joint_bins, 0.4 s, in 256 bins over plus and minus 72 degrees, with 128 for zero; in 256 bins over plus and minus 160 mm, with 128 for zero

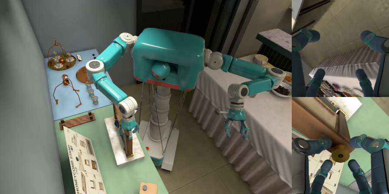R joints 83 32 -75 77 88 -86 29, 518 -97 295, 1 0 -100, 84 54 1, 40, tips 0 -26 123, 27 0 123, 0 27 123, -27 0 123. L joints 24 89 -16 133 -119 84 -84, 418 430 383, 53 22 -82, -56 -64 -53, 79, tips 0 46 123, 47 0 123, 0 -46 123, -46 0 123. Torso joints 496. Base. Camera 1057 110 1160, -68 -16 -71, -27 96 4

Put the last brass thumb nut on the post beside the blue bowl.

132 138 131 145 131 126 136 80 128 128 128 128 128 128 128 128 128 128 128 128 123 115 141 128 124 140 203 93 128 120 128 121 128 128 128 135 128 135 128 128 127 128 128 128
